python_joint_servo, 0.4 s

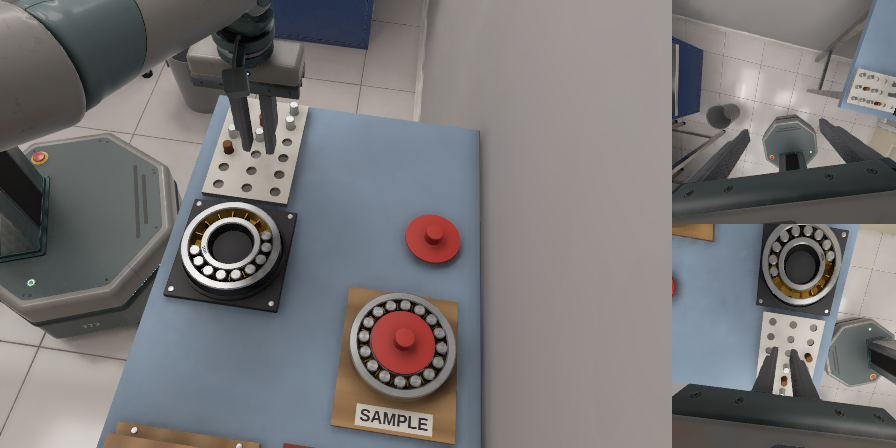R joints 105 64 -116 113 -89 76 -21, 531 -391 56, 0 0 -100, -93 36 0, 22. L joints 109 15 -90 103 -71 91 -93, 520 -14 252, 0 0 -100, 0 -100 0, 128. Torso joints 692. Camera 511 -854 620, 15 48 -87, 97 -23 4
right.servo_j([1.826, 1.109, -2.019, 1.978, -1.559, 1.326, -0.363])
right.gripper.move(0.022)
left.servo_j([1.903, 0.270, -1.565, 1.790, -1.240, 1.593, -1.615])
left.gripper.move(0.128)
torso.move(0.692)

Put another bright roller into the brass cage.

right.servo_j([1.793, 1.032, -2.006, 2.000, -1.570, 1.297, -0.262])
left.servo_j([1.904, 0.269, -1.565, 1.791, -1.240, 1.593, -1.614])
